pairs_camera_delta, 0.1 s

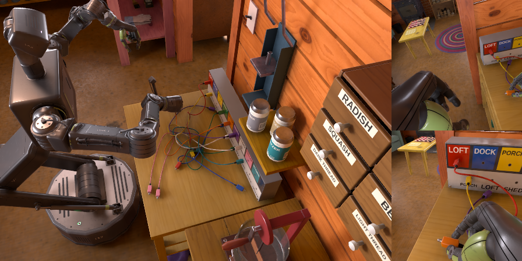R -108 -132 1494, -12 5 99, 98 -14 12, 2, tips 15 35 124, 16 60 125, 7 45 63, -10 42 56, -22 41 51. L -282 -374 1409, 18 83 52, -86 39 -33, 12, tips 15 -27 124, 15 -66 125, 6 -43 74, -10 -40 66, -21 -40 59. Base. Camera 1125, 1 -62 -78

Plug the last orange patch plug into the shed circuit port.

R: position x=+0 y=-3 z=-12 rotation rx=-0.1 ry=-0.1 rz=+0.0 grip=-2 thumb thumb_x=+1 thumb_y=+12 thumb_z=-5 index index_x=+2 index_y=-12 index_z=-4 middle middle_x=+0 middle_y=+0 middle_z=+0 ring ring_x=-1 ring_y=+1 ring_z=-1 little little_x=+0 little_y=+0 little_z=+0 | L: grip=-1 thumb thumb_x=+0 thumb_y=+1 thumb_z=+0 index index_x=+0 index_y=+0 index_z=+0 middle middle_x=+0 middle_y=+0 middle_z=+0 ring ring_x=+0 ring_y=+0 ring_z=+0 little little_x=+0 little_y=+0 little_z=+0
